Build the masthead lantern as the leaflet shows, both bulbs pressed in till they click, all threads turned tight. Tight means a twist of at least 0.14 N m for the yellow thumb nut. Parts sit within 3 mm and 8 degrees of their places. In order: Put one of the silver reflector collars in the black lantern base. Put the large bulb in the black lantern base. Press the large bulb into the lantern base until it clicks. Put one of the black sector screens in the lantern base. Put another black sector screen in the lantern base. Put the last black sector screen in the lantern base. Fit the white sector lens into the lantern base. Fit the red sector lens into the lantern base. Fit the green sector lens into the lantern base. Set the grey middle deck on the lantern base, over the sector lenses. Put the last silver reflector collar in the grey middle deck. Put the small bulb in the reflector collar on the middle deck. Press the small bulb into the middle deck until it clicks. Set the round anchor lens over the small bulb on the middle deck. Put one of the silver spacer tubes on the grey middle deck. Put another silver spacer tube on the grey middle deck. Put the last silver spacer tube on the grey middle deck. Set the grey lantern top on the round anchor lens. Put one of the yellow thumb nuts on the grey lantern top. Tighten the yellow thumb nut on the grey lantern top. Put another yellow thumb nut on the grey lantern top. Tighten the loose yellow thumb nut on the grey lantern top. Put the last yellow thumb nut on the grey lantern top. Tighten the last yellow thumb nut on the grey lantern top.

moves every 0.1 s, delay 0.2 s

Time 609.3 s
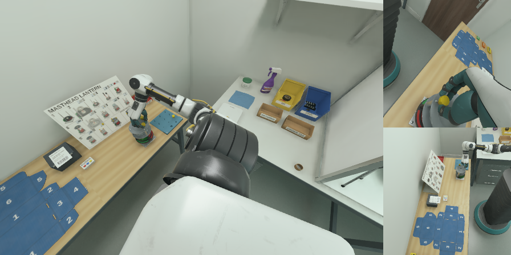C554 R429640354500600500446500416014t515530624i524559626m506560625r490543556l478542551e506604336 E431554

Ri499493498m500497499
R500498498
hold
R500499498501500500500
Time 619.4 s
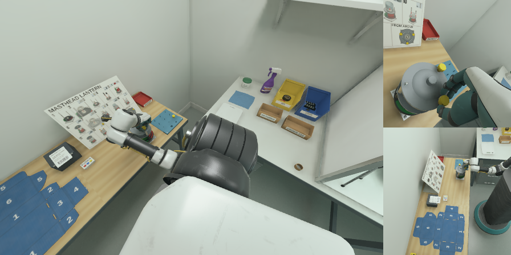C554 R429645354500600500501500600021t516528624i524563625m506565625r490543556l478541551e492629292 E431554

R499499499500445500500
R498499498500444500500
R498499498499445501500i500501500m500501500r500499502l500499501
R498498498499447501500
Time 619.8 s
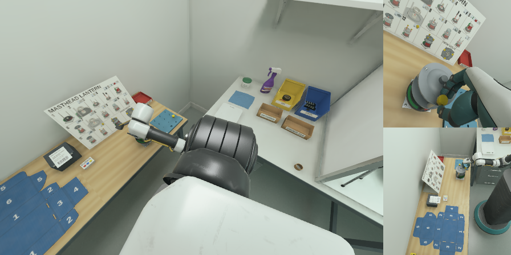C554 R429645355501600501433500574021t516528624i524563625m505564625r490543556l478541551e514625307 E431554

R499498498499449501500l500500501
R498498498499451500500r500500501l501500501
R498498498499452500500i499500500r500500501l501500501
R497498498499452500500
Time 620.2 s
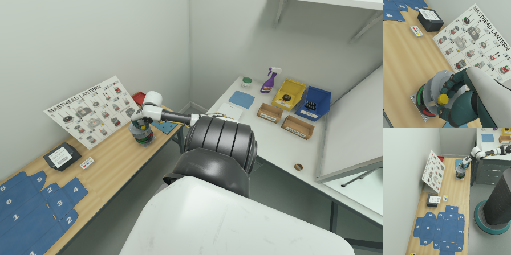C554 R428645354501600501401501511022t516528624i524564625m505565625r490542558l478541552e527608329 E431554

R498498498499451501500r500500501l500500501
R499498498499450501500
R501498497499452500500m501500500r500499503l500499503
R501497497499468500500i500501500r500499504l501499504
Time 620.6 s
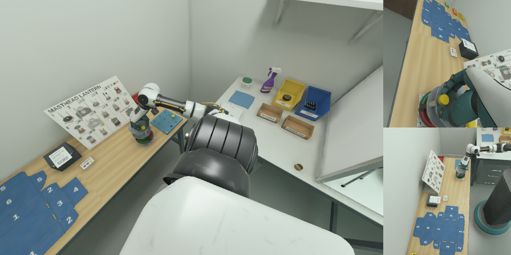C554 R428645354501600501415501448022t516528624i524565625m505565625r490542559l478541553e518604335 E431554

Rr500499503
Rr500500502l501499502
Rr500500502l500500502
Ri500499500m500499500r500500503l500500502
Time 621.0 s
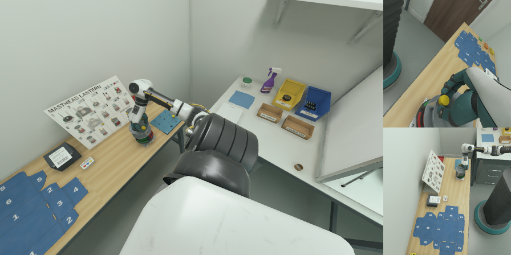C554 R428645353500600500447500416022t516528624i523565625m506565625r490541563l479539557e505606333 E431554

R500499498501502500500t499504500i500496500m500495500l500500502
R499499498501505500500i500496500
R500499498501518500500i500496500m500497500
R502499498500536500500t501511497i499495499m500495498r500500499l501500499
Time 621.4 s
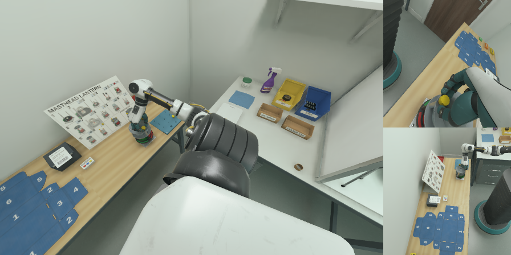C554 R428645353500600500446500416020t515529624i524564625m506564625r490541566l478539559e505606333 E431554

R502499497500547500500t504531487i498486494m499486493r500500497l501500498
R501498497500549501500t508545474i496478489m498478487l501500497
R500498497500548501500t507540478i497480491m499479488r500500497
R499498497500548501500t507538479m498480489r500500497l501500497
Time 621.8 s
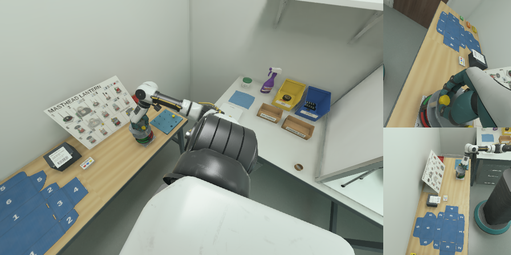C554 R429645353501600501417501445014t514532623i523561625m506561625r490541565l479539559e518604335 E431554

R499498497500548500500t505537480m500482490r500500497
R498498496500550500500t504533483i497482492m500483491r500500497l500500498
R498498496500553500500t504528488i496487495m496485493r500500497l500500498
R497497497501555500500t505521492i497490497m498488495l500500498
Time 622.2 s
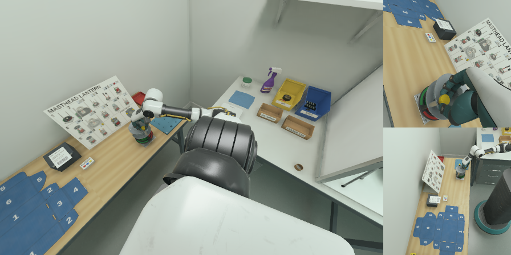C554 R428645353500600500400500507012t514533623i525560625m509561625r490540561l479539555e528607329 E431554

R497498499501556500500t505518493i499491497m499490496r500501497l500501498
R497498499501556500500t505517494i499491497
R498498499500555500500t504515495i499492497m500491496l500501499
R498498499500555499500t504519493i498491496m500490495r499501499l500501499
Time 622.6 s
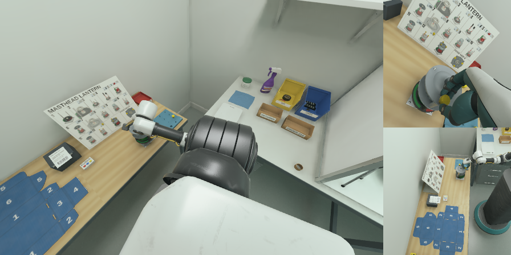C554 R428645353500600500430500572014t514533623i523561625m506561625r490540558l479539553e514625307 E431554

R498498500500555499500t504524490i498489495m500488494
R499498499500555499500t505528488i498487495m499487494r500502499l500501499
R500497499501551499500t506535482i498483493m499483491
R500497499501534499500t507538480i497481492m499481490
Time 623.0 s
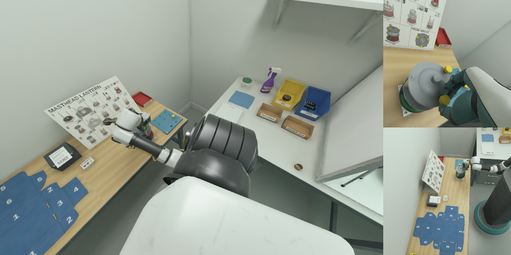C554 R428645354499600499498501600013t515532623i523561624m506561624r490542556l478541551e492630292 E431554

Rt506539480i496480492m499480490
R500497500500503500500t506537481i496481492
R500497499t505533484i498483493m499483492
Rt504528488i499485495m505494498
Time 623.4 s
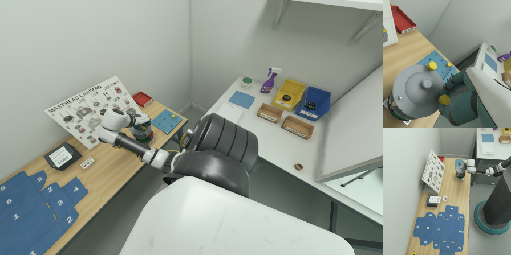C554 R429645354500600500545500589013t515533623i523560624m506560624r490543556l478541550e481627291 E431554

R500497500500499500500t501515495i499492497m502497498
R498498500500496500500t498500500i499500500m496498499
R499498500500484499500t498498500i499502500m496500499
R501498500500465499500t499497500i499504500m498502500
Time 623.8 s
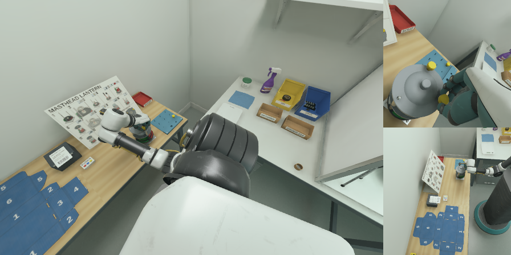C554 R429645354500600500545500589012t517533624i524562625m505557624r490543556l478541550e480627291 E431554

R502498500500451500500m499503500
R503498499500447500500t499499500i499500500m499502500
R502498499500446500500m500503500r500499502l500499501
R500499500500445500500t499500500i500499500
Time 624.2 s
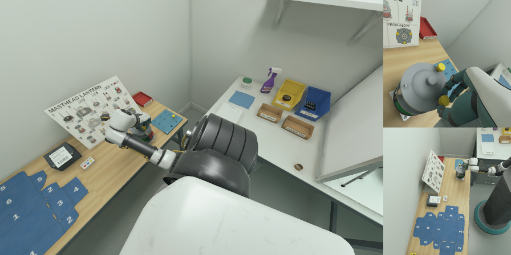C554 R429645354500600500506500600018t516528624i523565625m501558623r490543556l478541550e491629291 E431554

R498499500500445500500m501502501r500499502l501499502
R498499499500445500500i501501500m502503501r500498503l501498503
R498498498499446500500m502503501r500498503l501499505
R499498498499446500500m502502501r500498503
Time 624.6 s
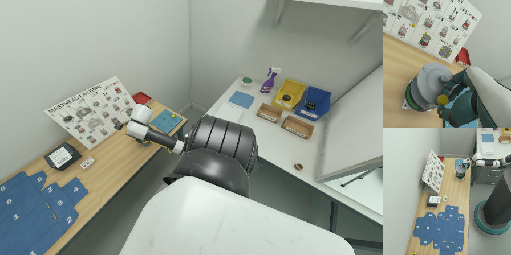C554 R429645355501600501437500578020t515528624i522564625m501561623r490542558l478540552e512626306 E431554

R499498498499448500500m503502501r500500502l500500503
R499499499499450500500i501501500r500500502
R498499500499452501500r500500502l500500502
R498498500499453501500m501501500r500500502
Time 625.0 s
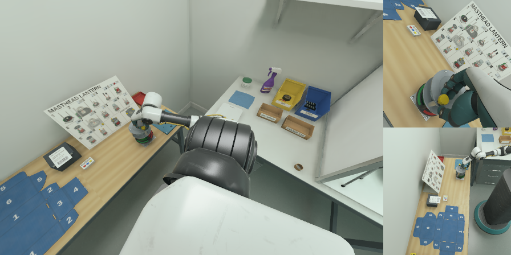C554 R428645354501600501401501515022t515528624i523565625m504564625r491540562l479539557e527609327 E431554

R498498499499453500500r500500502l500500502
R499498498499451500500r500500502
R500498497500450500500
R500498497500464500500
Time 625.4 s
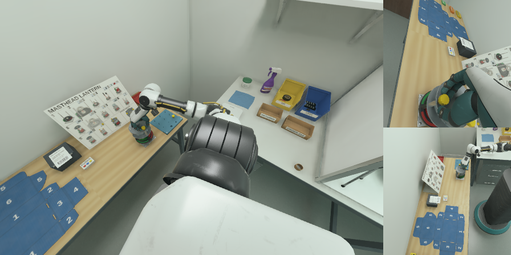C554 R428645354500600501412501452023t515528624i524566625m506565625r491540564l478539559e520603335 E431554

hold
hold
R502498499500500500500
hold
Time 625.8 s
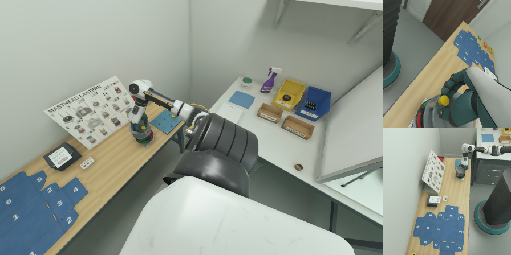C554 R428645353500600500445500416023t515528624i524566625m506565625r491540565l478539560e505606333 E431554

hold
R500498499500503500500t500504500i500496500m500495500r500500501
R500498499500509500500
R501499498501526499500t500504500i500496500
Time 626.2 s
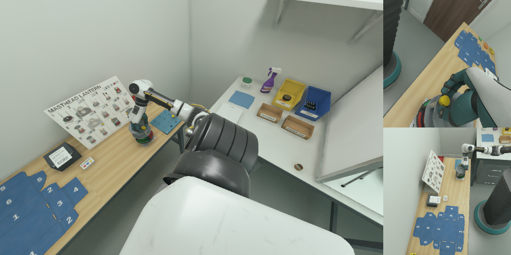C554 R428645353500600500446500416023t515528624i524566625m506565625r491540565l478539560e505606333 E431554

R502499497501542499500t501512496i499495498m500496497r499501499l501500499
R502499497500549500500t504527489i498489495m500489494r500500497l501500497
R501498497500548501500t506539480i497482492m499482490r500500497
R499498497500548501500t509544473i496478490m499476487r500500497l501500497
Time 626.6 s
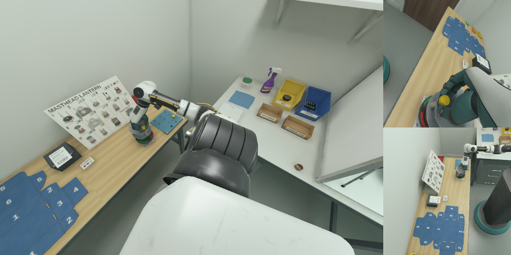C554 R429645353501600501422502438016t514531624i524561625m506562625r490540566l479539559e516604334 E431554

R498497497500547501500t509545471i496476489m499475485r500500497
R497497497501548501500t509545472i497475489m500475486r500500497l500500498
R497497498501551501500t508543474m501477487r500500497l500500498
R497497499501554500500t506539478i500477490m500479489r500500497l500500498
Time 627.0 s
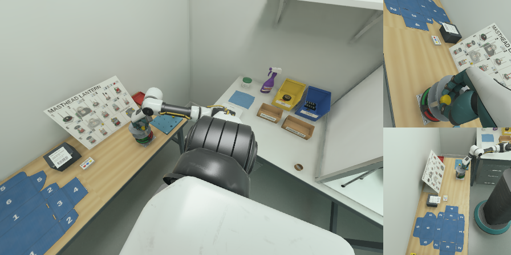C554 R428645353501600500400501498012t514534623i519562624m504561624r490540562l479539556e528605331 E431554

R497497499501555500500t506535483i498482493m500482492r500501497l500501498
R497497499501555500500t504528488i496489496m500486494l500501498
R497498499501555500500t504521492i495497499m499489495
R498498501500554499500t504513496i497497499m500492497r499501499l500501499
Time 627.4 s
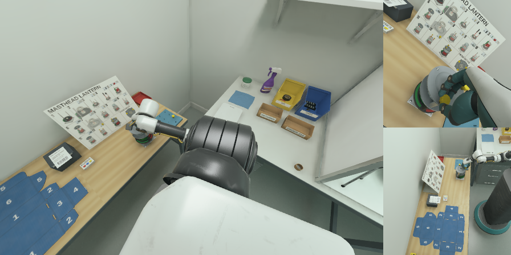C554 R428645353500600500423500564010t514534623i527556623m506561625r491540558l479540553e517623310 E431554

R499498501500555499500t503509498i498499500m501494498l500501499
R499498501500555499500t503508498m501495498r500501499
R501498500500555499500t502509497i499498499m501494497r500502499l500501499
R501498499500545499500t502512496i499496498m500493497
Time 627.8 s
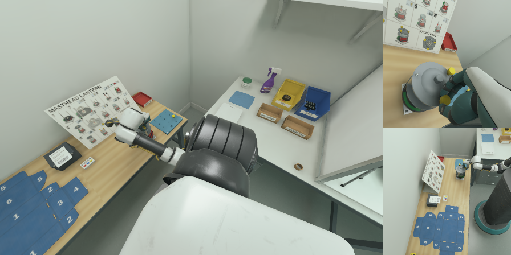C554 R428645354499600500487500599013t515532624i524560625m505561625r490541557l478541552e495630293 E431554

R501498499501526499500t502517494i499493497m500492496
Rt503525490i498489496m499488494
Rt505534485i497485494m499484492
Rt505536483i497484493m499483491
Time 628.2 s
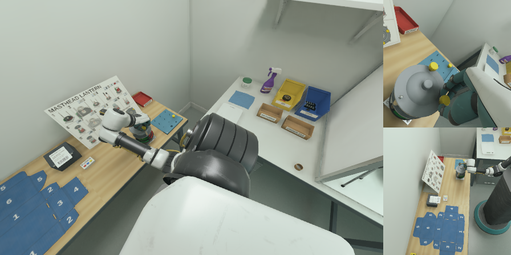C554 R429645354500600500544500590014t515532624i524560625m506561625r490543556l478542551e481627291 E431554

Rt504529487i498486495m500486493
R501497499500498500500t501511496i499495498m501495498
R501498499500493500500t499498500i500501500m501501500
R502498499500477500500t499497500i499503500m501503500
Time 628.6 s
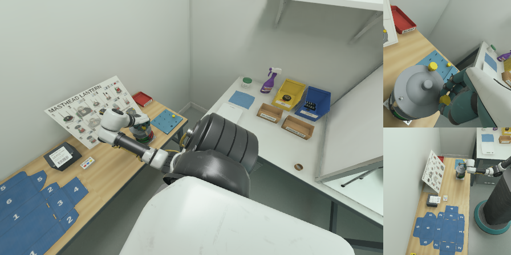C554 R428645354500600500545500589012t515533624i524560624m504560624r490543556l478542551e481626291 E431554

R503498499500459499500t499498500
R503498499500449499500
R502498500500446500500
R501499500500445500500
